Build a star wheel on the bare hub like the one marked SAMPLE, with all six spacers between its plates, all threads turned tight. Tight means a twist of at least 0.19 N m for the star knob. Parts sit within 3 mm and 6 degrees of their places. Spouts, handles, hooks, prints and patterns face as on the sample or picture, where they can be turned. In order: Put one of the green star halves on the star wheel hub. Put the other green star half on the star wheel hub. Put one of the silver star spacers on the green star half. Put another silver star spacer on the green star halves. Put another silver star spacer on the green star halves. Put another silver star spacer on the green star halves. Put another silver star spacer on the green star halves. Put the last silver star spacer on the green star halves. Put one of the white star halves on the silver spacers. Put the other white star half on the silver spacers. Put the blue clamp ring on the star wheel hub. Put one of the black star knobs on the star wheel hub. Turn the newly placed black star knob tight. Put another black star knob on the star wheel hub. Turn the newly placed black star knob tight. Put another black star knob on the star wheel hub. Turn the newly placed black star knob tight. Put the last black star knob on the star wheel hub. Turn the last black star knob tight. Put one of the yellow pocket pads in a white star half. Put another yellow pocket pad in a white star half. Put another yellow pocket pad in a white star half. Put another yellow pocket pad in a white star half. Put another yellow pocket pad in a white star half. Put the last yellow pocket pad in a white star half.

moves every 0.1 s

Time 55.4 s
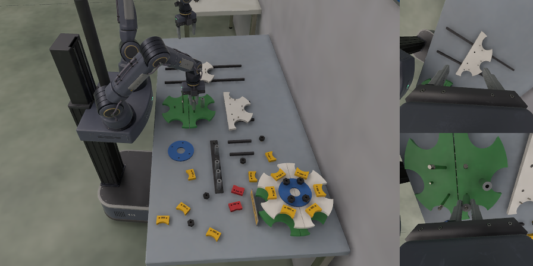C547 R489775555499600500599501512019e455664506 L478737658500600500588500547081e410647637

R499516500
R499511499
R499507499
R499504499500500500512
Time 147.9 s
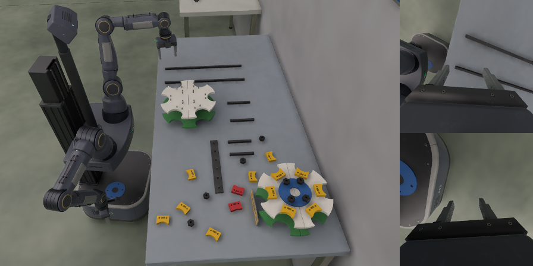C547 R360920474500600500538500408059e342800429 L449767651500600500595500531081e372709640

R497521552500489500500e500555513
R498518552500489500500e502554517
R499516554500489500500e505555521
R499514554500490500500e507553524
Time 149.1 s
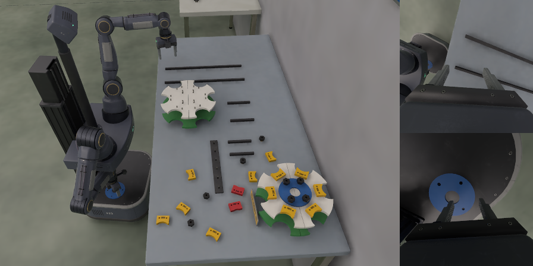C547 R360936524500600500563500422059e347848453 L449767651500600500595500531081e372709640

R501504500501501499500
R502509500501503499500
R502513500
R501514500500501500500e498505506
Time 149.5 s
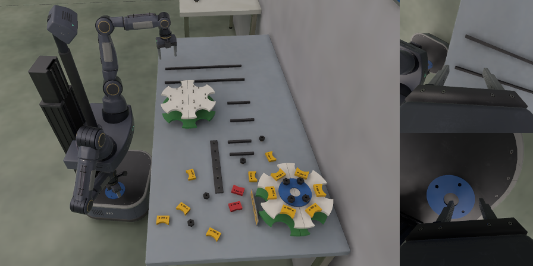C547 R361939524500600501561500421059e347849454 L449767651500600500595500531081e372709640

R501512500
R500508500
R500504500
hold
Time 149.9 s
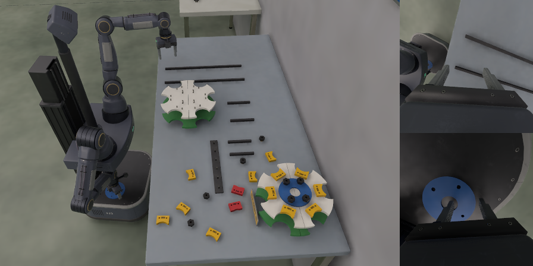C547 R361943524500600501561500420059e347850455 L449767651500600500595500531081e372709640

R500500500
R500500500500500500474
hold
hold
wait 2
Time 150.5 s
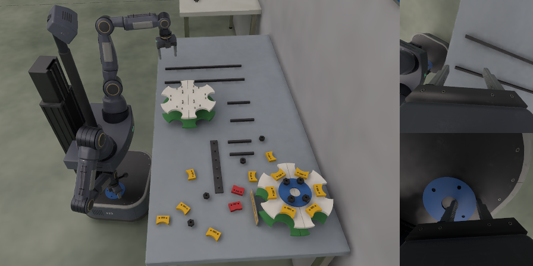C547 R361943524500600501561500420047e347850455 L449767651500600500595500531081e372709640

hold
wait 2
R499497500
R499493500
R500489500
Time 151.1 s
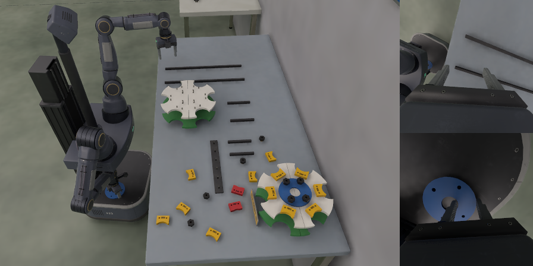C547 R361942524500600500561500420046e347850455 L449767651500600500595500531081e372709640

R500488500
R500490500e497497498
R500493500
R500496500
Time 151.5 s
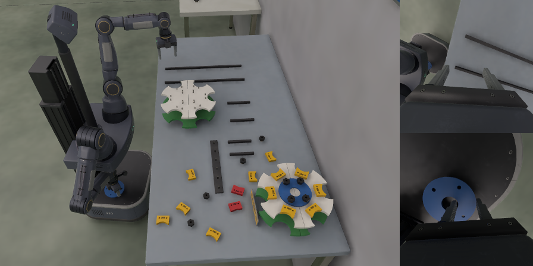C547 R361938524500600500561500420046e346849453 L449767651500600500595500531081e372709640

hold
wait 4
R501500500
hold
hold
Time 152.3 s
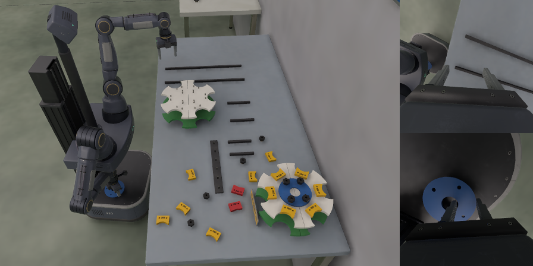C547 R361937524500600500561500420046e346849453 L449767651500600500595500531081e372709640

hold
R499496495
R499492488500501500500
R499489475500502500500e495479481
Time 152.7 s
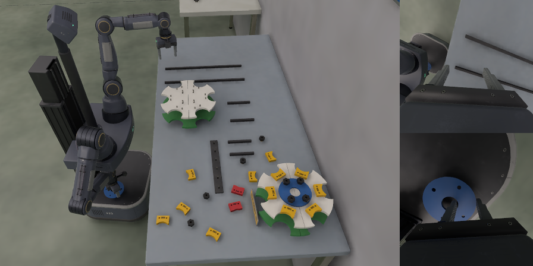C547 R361935521500600501560500420046e346846451 L449767651500600500595500531081e372709640

R499488464500504500500e492469475
R498487454500505500500e492459471
R499486450500506500500e493453471
R500485449500508500500e494451474
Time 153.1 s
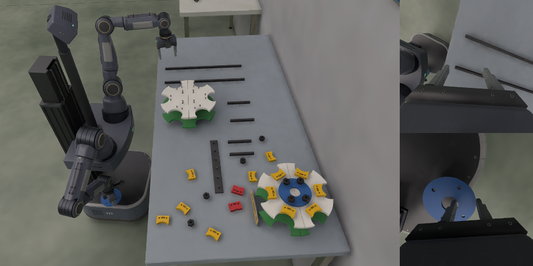C547 R360929500500600500553500415046e343830439 L449767651500600500595500531081e372709640

R500484448500509500500e494449478
R500483448500510500500e496447481
R501481449500510500500e499447485
R502479449500510500500e500446488
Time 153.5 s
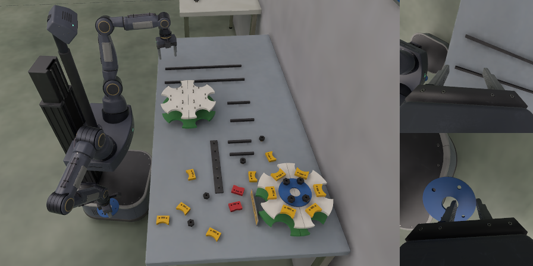C547 R361922478500600501539501408046e341807431 L449767651500600500595500531081e372709640

R502477451500511500500
R502474453499512500500
R503471453499513500500
R504469457500513500500
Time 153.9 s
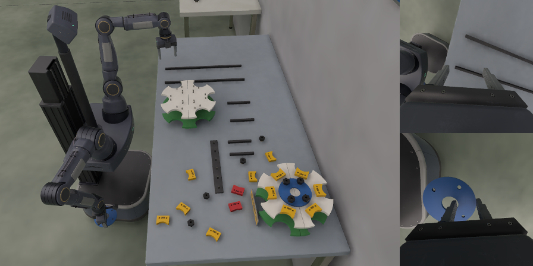C547 R362910457500600500521500402046e345783428 L449767650500600500595500531081e372709640

R504466459500513500500
R503463462500514500500
R504460465500514500500
R505457468500514500500
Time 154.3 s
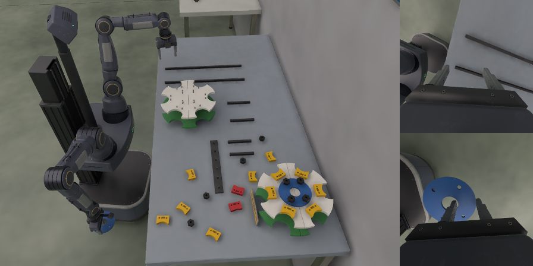C547 R364893441500600500501500400046e355760432 L449767650500600501595500531081e372709640

R505454471500514500500
R506452475500514500500
R506451478500513500500e546460532
R505450482500513500500e540464535
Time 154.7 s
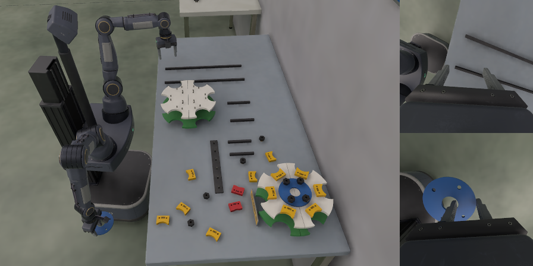C547 R366872429501600500479500402046e374739443 L449767650500600501595500531081e372709640

R505447485500513500500
R504448489500512500500
R504448492500511500500
R504447494501511501500
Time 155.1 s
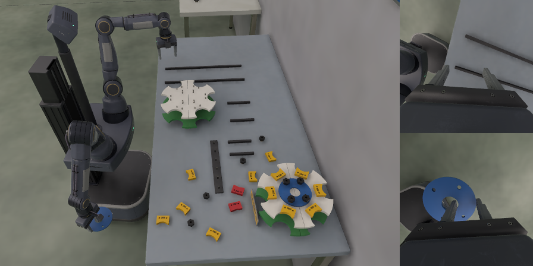C547 R369849425501600499462500408046e381724460 L449767651500600501595500531081e372709640

R504447496501510501500
R504445498500510501500
R504446500500509500500
R503451501500508500500
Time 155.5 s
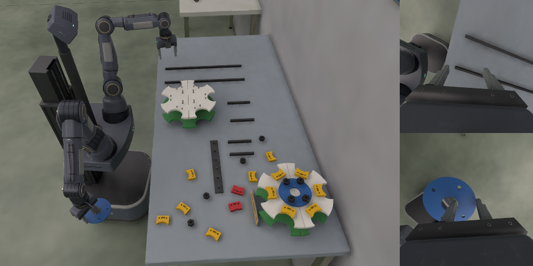C547 R371825424501600500448500414046e371712477 L450767651500600501595500531081e372709640

R502457503500507501500
R501468502500504501500
R500478500500503500500
R500489500
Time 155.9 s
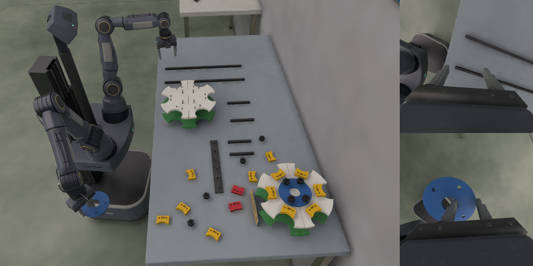C547 R372813425501600500443500418046e347710484 L449767651500600500595500531081e372709640

hold
hold
hold
R499499500 L500498500
R499496500e498496499 L500495500e500495500
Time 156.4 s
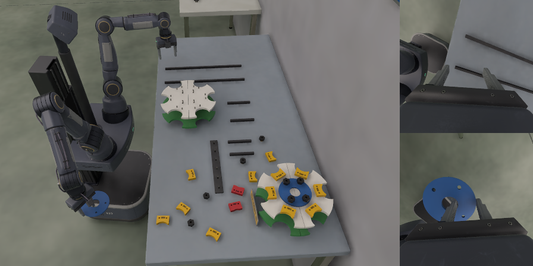C547 R372812425501600500443500418046e346710485 L449767651500600500595500531081e372709640

R500490500e498491499 L499491500e500490500
R500486500e500486500 L499487500e500486500
R500482500e500482500 L499482501e500482500
R500478501e498480501 L500478501e500480500
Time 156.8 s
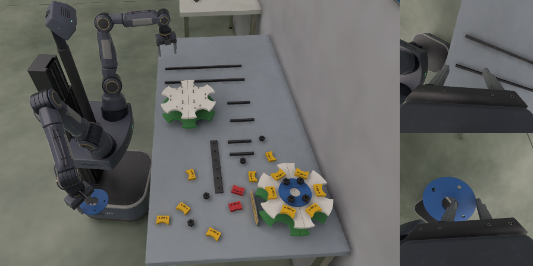C547 R372806425501600500443500418046e345704484 L449761651500600500595500531081e372703640

R500474501e495480502 L500475500e500480500
R499475500e496481501 L499476500e500480500
R499478500e499480500 L499478500e500480500
R500479500e501479500 L500479500e500479500
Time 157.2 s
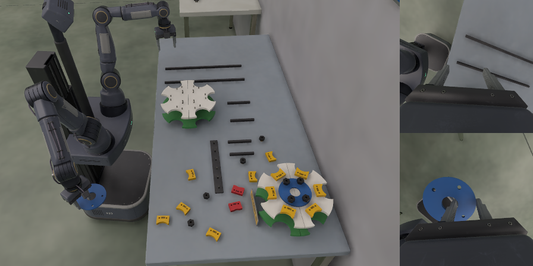C547 R372796425501600500443500418046e344695485 L449751650500600500595500531081e372694640

R500479500e501479500 L500480501e500479500
R499480500e500480500 L499480501e500480500
R499480501e500480500 L499479500e500480500
R499481501e501480500 L499481500e500480500
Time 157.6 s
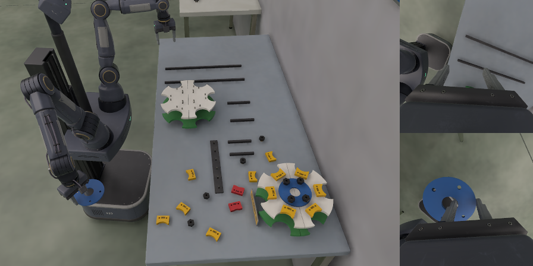C547 R372787425501600500443500418046e344686485 L449741651500600500595500531081e372685640

R500480500e500480500 L500480500e500480500
R500479500e500480499 L500480501e500479500
R500478500e500479500 L499479500e500479500
R499478500e499479500 L499478500e500479500
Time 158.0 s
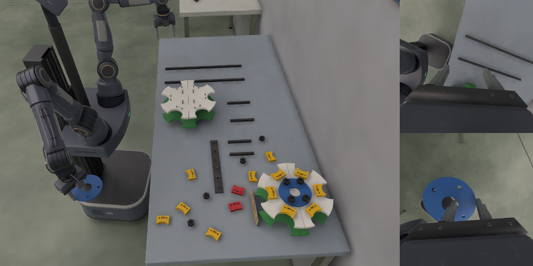C547 R372778425501600500443500418046e344677485 L449733651500600500595500531081e372677640

R499479500e501479500 L499479500e500479500
R499479501e501479500 L499480501e500479500
R500479501e500480500 L500480501e500480500
R500479500e500480500 L500479500e500480500
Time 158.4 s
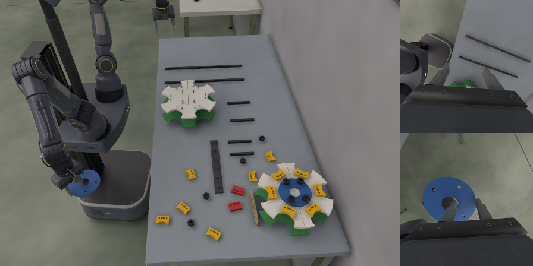C547 R372769425501600500443500418046e344668485 L450724651500600500595500531081e372667640

R500480500e500480500 L499480500e500480500
R499480500e500480500 L499480500e500480500
R499480501e500480500 L499480501e500480500
R499479501e500480500 L500479500e500480500
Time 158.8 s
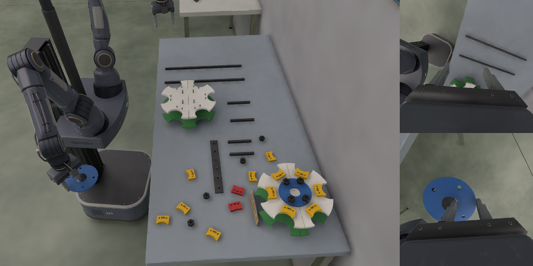C547 R372760425501600500443500418046e344659485 L449715651500600500595500531081e372658640

R500479500e500480500 L500479500e500480500
R500480500e501480499 L499480500e500480500
R499483500e504479499 L499483501e500480500
R499487500e507481498 L499488501e500481500
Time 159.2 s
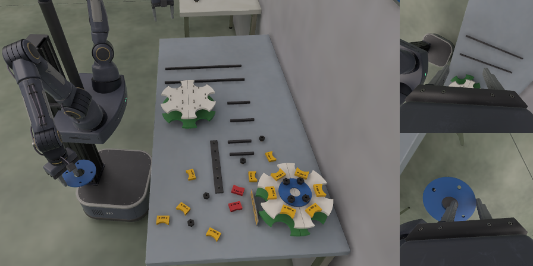C547 R372752425501600500443500418046e345650485 L449706651500600500595500531081e372650640

R500492501e504488498 L500493500e500488500
R500497501 L500497500
hold
hold
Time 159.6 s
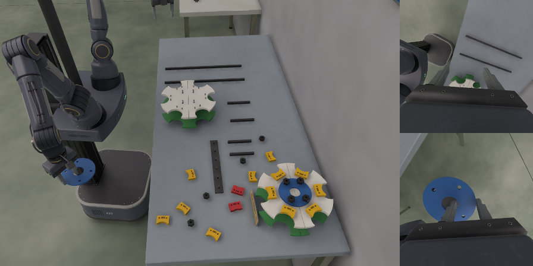C547 R372750425501600500443500418046e346647484 L450705651500600500595500531081e372647640

hold
hold
B502498504
B506492515
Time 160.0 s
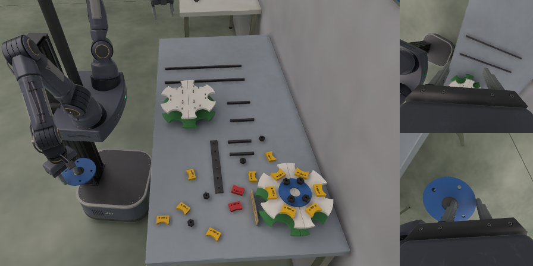C547 R373750425501600500443500418046e346647484 L449705651500600500595500532081e372647640

B512485529
B517478542
B522472553
B526469561
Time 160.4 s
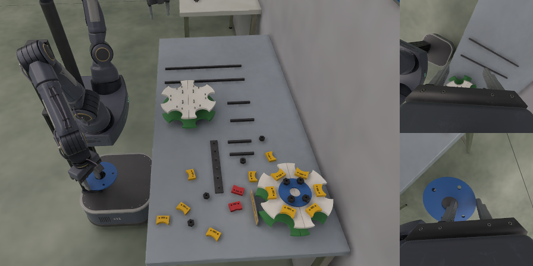C547 R400750418501600500456500410046e362647475 L443705653500600500589500545081e369647632

B530466568
B531464572
B530464571
B529466568
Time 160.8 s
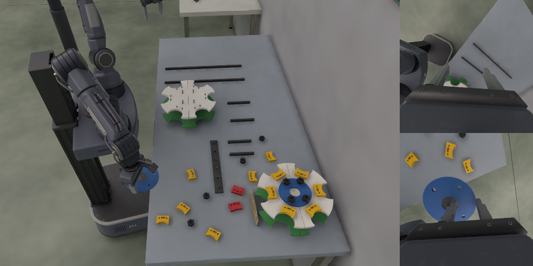C547 R443750416501600500476500403046e394647463 L435705654500600500577500563081e366647619

B527469563
B523473554
B518478543
B512484531
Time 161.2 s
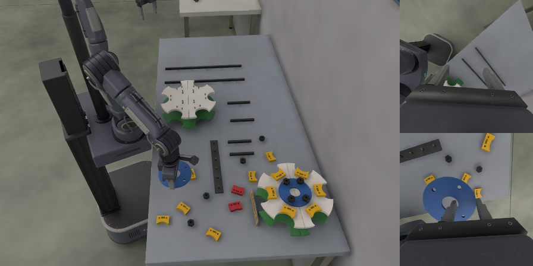C547 R474750420500600500491500400046e419647459 L429705654499600500567500574081e366647608

B506491517
hold
hold
hold
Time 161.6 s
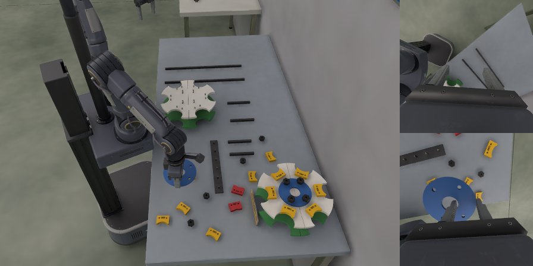C547 R476750421501600500493500400046e423647459 L427705655500600500565500576081e366647606

hold
hold
hold
hold
R500490502
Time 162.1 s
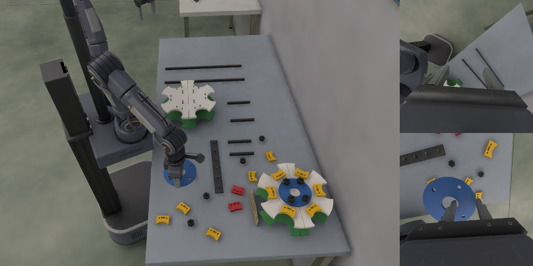C547 R476750421501600500493500400046e424647459 L427705655500600500566500576081e366647606

R502482507500498500500
R509482524500491500500
R518486544500485500500
R521491556500481500500
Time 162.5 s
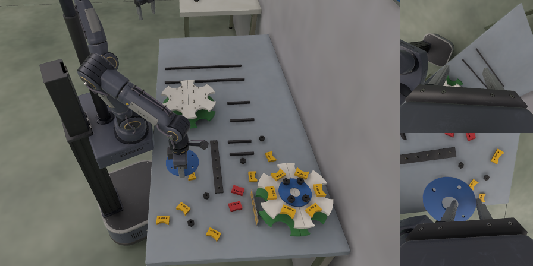C547 R481743432501600500506500400046e416648457 L427705654500600500566500576081e366647606

R520496558501480500500
R519499560501479500500
R517500561501479500500
R515501562500479500500
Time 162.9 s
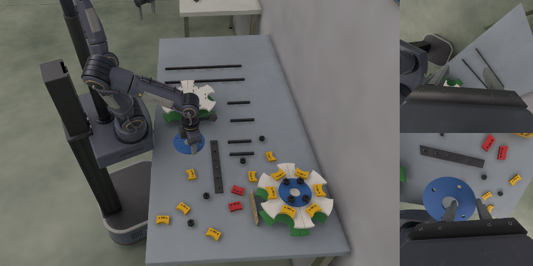C547 R490742457500600500536500407046e419649456 L427705655500600500566500576081e366647606

R513503562500479500500
R511504561501480500500
R509505561501479500500
R507506562501479500500
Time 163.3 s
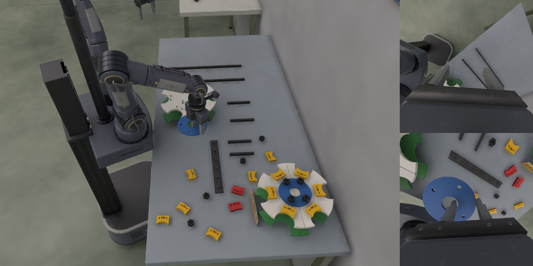C547 R495744485500600499564499423046e431647460 L427705655500600500566500576081e366647606

R505507561501480500500
R503507561501480499500
R501508560501480499500
R499510561501479500500
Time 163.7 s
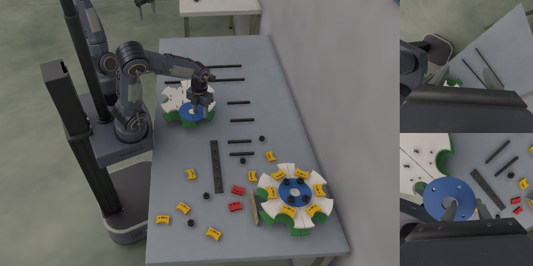C547 R497748512501600500584499446046e445646472 L427705655500600500566500576081e366647606

R497511560501480500500
R495511561501480500500
R493512560500480500500e521506544
R491514561500479500500
